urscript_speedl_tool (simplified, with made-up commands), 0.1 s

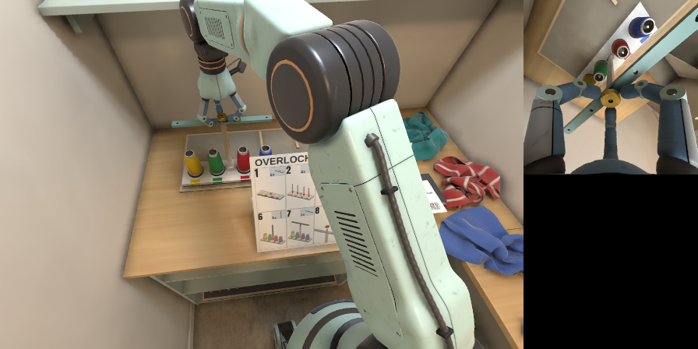R -111 442 510, 0 100 -1, 32 -1 -95, 31, tips 0 -24 132, 20 12 133, -21 12 132. Base. Camera 707, 0 81 58, 100 0 0

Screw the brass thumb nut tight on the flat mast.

speedl(in_tool([0.000, 0.000, 0.000, 0.00, 0.00, 0.15]), a=5)
rq_move(215)
set_thumb([0.000, 0.000, 0.000])
set_index([0.000, 0.000, 0.000])
set_middle([0.000, 0.000, 0.000])
set_base([0.000, 0.000, 0.00])
